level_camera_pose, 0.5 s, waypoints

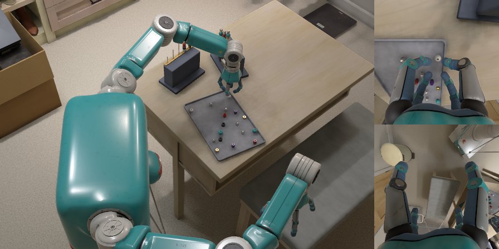R 303 1213 640, 0 100 0, -8 0 100, 126, tips 0 -73 123, 72 0 123, 0 72 123, -72 0 123. L 192 1453 1330, 0 100 -1, 33 1 95, 31, tips 0 22 123, 22 0 123, 0 -22 124, -22 0 123. Base. Camera 1514, 1 79 62, 100 -1 0
R576803410500600500492500600126t500500500i500500500m500500500r500500500 L548863582500600499533501595031t500500500i500500500m500500500r500500500 B500500500

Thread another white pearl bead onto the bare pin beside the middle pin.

L548868583500600499532501595023t500496499i495500498m500506498r506500498
